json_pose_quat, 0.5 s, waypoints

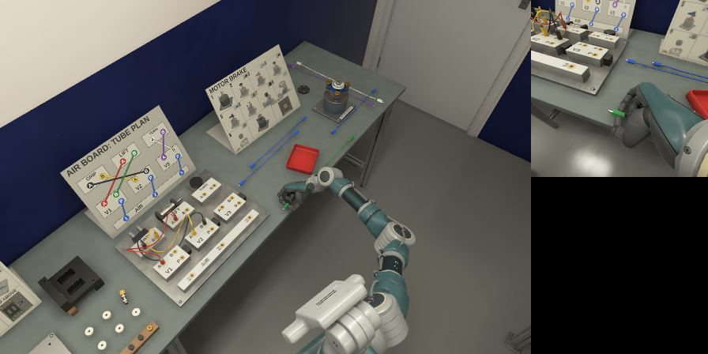R 609 -332 824, -13 48 -87, 97 25 0, 1, tips 18 34 106, 19 56 107, 7 44 64, -10 41 57, -22 41 52. Base. Camera -30 238 2100, 50 -37 -79, -59 -81 0
{"arm": {"position": [0.609, -0.332, 0.824], "rotation": [0.204, -0.591, -0.765, -0.156], "gripper": 0.001, "thumb": [0.018, 0.034, 0.106], "index": [0.019, 0.056, 0.107], "middle": [0.007, 0.044, 0.064], "ring": [-0.010, 0.041, 0.057], "little": [-0.022, 0.041, 0.052]}, "base": [0.000, 0.000, 0.000]}

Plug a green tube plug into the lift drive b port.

{"arm": {"position": [0.610, -0.331, 0.883], "rotation": [0.207, -0.587, -0.767, -0.160], "gripper": 0.000, "thumb": [0.018, 0.040, 0.103], "index": [0.020, 0.050, 0.104], "middle": [0.007, 0.045, 0.063], "ring": [-0.010, 0.042, 0.056], "little": [-0.022, 0.042, 0.051]}}
